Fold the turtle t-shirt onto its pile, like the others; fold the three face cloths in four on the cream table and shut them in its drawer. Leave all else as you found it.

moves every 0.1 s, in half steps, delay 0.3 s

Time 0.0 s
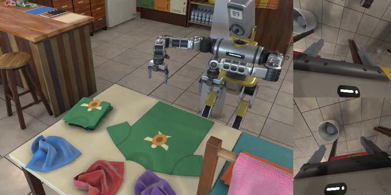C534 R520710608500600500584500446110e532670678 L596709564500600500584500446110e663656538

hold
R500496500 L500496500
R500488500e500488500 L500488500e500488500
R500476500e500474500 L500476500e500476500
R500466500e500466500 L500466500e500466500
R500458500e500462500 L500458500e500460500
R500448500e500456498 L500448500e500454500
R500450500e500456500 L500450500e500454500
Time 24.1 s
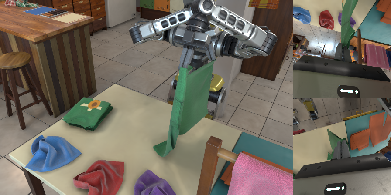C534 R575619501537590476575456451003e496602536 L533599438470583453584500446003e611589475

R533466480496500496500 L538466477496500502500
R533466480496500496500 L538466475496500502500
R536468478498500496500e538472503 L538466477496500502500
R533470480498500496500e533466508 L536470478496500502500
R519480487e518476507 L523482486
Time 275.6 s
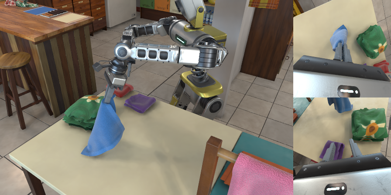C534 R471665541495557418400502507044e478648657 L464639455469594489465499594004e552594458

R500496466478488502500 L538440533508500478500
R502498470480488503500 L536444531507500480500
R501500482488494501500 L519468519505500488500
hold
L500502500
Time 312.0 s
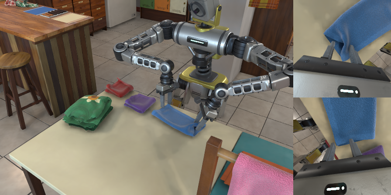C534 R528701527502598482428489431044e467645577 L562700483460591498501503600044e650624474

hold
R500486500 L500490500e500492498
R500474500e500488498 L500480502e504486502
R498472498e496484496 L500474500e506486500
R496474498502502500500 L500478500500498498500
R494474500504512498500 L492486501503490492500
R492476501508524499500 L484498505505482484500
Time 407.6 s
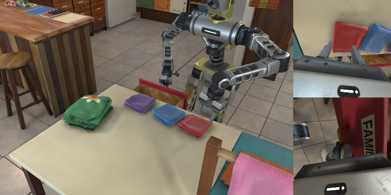C534 R534737604493578438455442432009e543668705 L569685480483598507428483567058e646622500

R509498511e514494507
R509498511e514494507
R509498513e516494507
R509498513
R509498511
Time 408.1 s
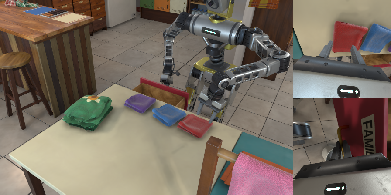C534 R536737606493578438455442432009e547666707 L569685480483598507428483567058e646622500

R509498511
R509498513
R509498513e518494507
R509498511
R509498511
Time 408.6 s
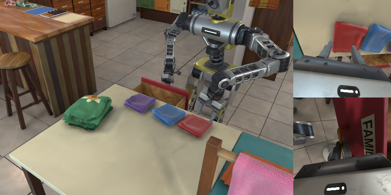C534 R538737609493578438455442432009e549664709 L569685480483598507428483567058e646622500

R509498511e520494507
R509498511e524494508
R511498513e522492508
R511498513e522492506
R509498511e524494506
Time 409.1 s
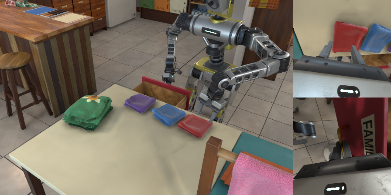C534 R539737612493578438455442432009e553663710 L569685480483598507428483567058e646622500

R509498511e522494506
R509498511e522492506
R509498509e518494505
hold
hold
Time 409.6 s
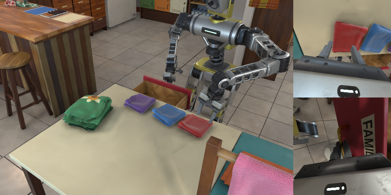C534 R541737614493578438455442432009e558662711 L569685480483598507428483567058e646622500

R504498502
hold
R500500500500500500500
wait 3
R500500500500500500516
hold
hold
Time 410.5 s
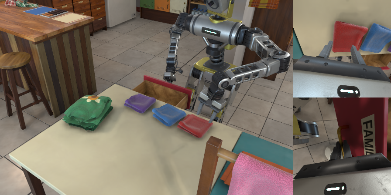C534 R541737615493578438455442432009e559661712 L569685480483598507428483567058e646622500

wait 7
R502500500
R502500502500502498500
hold
R500500500500500500500
hold
hold
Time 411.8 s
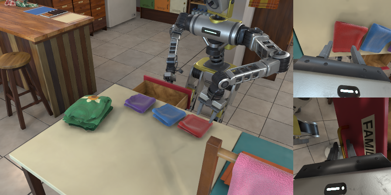C534 R542737615493579438454443432025e559661712 L569685480483598507428483567058e646622500

R500492504
R501480510498498498500e499480512
R501476514e497474514
R499476514498498498500e493472514
R489468513496496496500e481466515
R479460517496494496500e487462515
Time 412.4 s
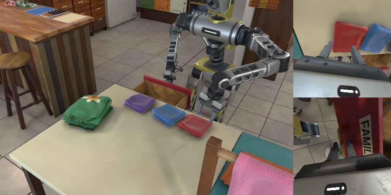C534 R542733617495578438454443432025e559658714 L569685480483598507428483567058e646622500

R473456516498494496500e554490506
R477458516496494494500e593514494
R481458515494494494500e573514491
R477454516494494494500e543506493
R473450518494494494500e522502496
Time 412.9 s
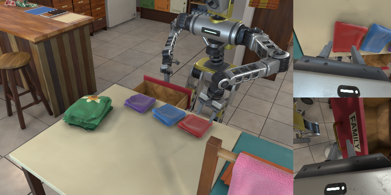C534 R537723621501576435455443432025e567653716 L569685480483598507428483567058e646622500

R471448518494492494500e512506495
R469446518494492494500e509516491
R469446520494494494500e505520488
R469448518494494494532e499532484
R465462490498502498500e488554471
